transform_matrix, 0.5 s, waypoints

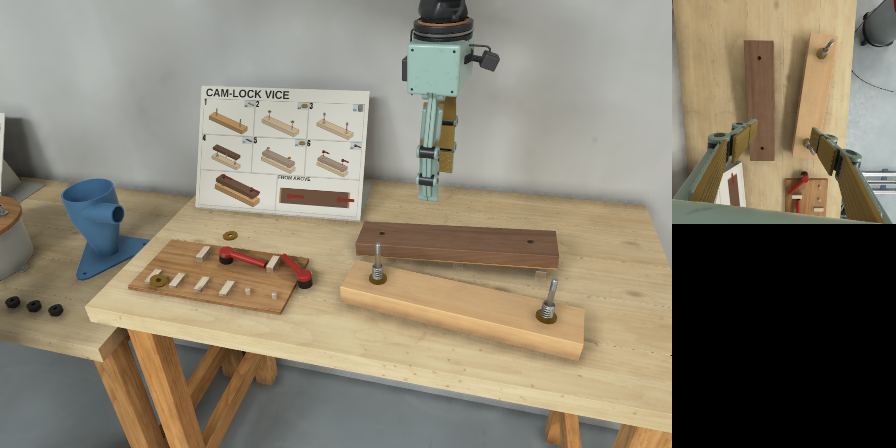R 908 506 1048, 3 -1 -100, -13 -99 1, 103. Camera 975 -330 1490, -25 80 -55, 96 27 -4
matrix: 0.991 -0.127 0.028 0.908 -0.127 -0.992 -0.012 0.506 0.029 0.008 -1.000 1.048; gripper: 0.103

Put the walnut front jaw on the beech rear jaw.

matrix: 0.998 -0.011 0.065 0.980 -0.011 -1.000 0.001 0.574 0.065 -0.002 -0.998 1.008; gripper: 0.122
